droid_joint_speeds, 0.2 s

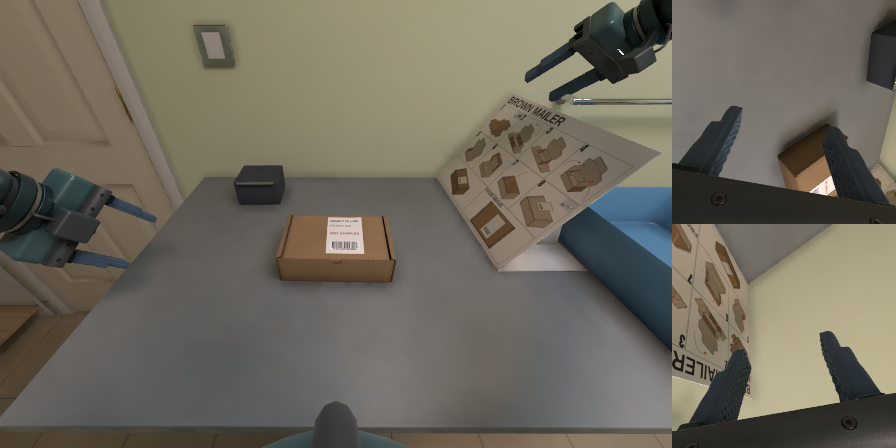R joints 116 44 -96 40 -62 71 7, 675 -400 328, 65 35 -67, 1 88 47, 60. L joints 118 89 -105 125 -89 66 -80, 429 324 149, 52 -25 -82, 72 -39 57, 70. Torso joints 300. Base. Head 0 38. Camera 116 0 421, 79 0 -61, 0 -100 0

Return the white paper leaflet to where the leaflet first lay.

[0.00, 0.01, 0.00, 0.00, 0.00, 0.00, 0.00, 0.45, 0.00, 0.00, 0.00, 0.01, 0.00, 0.00, 0.01, 0.37, 0.000, -0.005, -0.059, 0.01, 0.00, 0.00]
